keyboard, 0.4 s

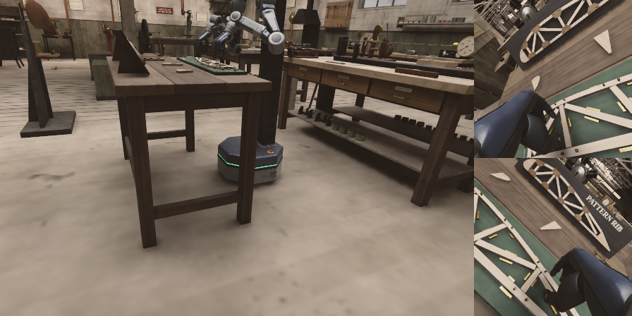R -235 127 2103, 0 100 0, -83 0 -56, 15, tips 15 26 124, 15 68 125, 7 43 73, -10 40 66, -22 40 58. L -106 127 1806, 0 100 0, 80 0 60, 16, tips 15 -25 124, 15 -69 126, 6 -44 73, -10 -41 65, -21 -40 59. Base. Camera 1067, 2 40 92, 100 -5 0

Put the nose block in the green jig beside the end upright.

R> a24 r1 s26 q9 z2 little 0 -1 1 L> a24 r1 s29 q11 z5 thumb 0 2 0 index 0 -1 0 ring 0 0 1
